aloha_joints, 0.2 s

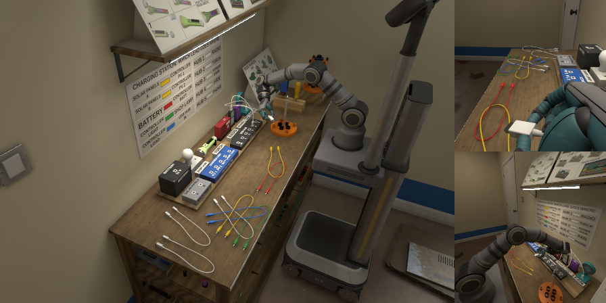R joints 1 47 -13 76 49 100 -82, 439 54 167, -67 19 -71, 28 96 0, 7, tips 15 25 90, 15 50 92, 5 39 55. Torso joints 571. Base. Camera -5 1389 1002, 37 -71 -60, -89 -46 0
[0.023, 0.815, -0.232, 1.330, 0.850, 1.751, -1.437, 0.08, 0.015, 0.025, 0.090, 0.015, 0.050, 0.092, 0.005, 0.039, 0.055, 0.571, 0.000, 0.000, 0.000]

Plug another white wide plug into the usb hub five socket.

[0.028, 0.737, -0.245, 1.300, 0.808, 1.724, -1.512, 0.00, 0.016, 0.032, 0.088, 0.016, 0.043, 0.089, 0.005, 0.039, 0.054, 0.571, 0.000, 0.000, 0.000]
